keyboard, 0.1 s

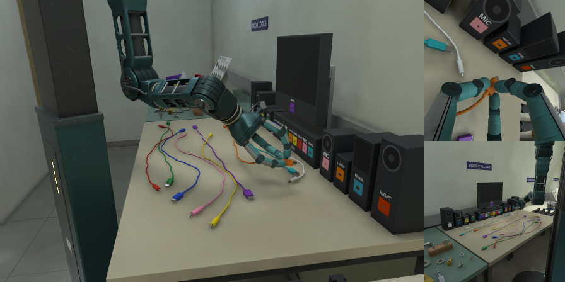R 169 273 713, 76 57 -31, -6 -41 -91, 13, tips 0 -17 152, 8 5 149, -16 9 152. Base. Camera 1210, -1 30 95, 100 3 0

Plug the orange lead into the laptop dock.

> d5 r6 s1 q2 x13
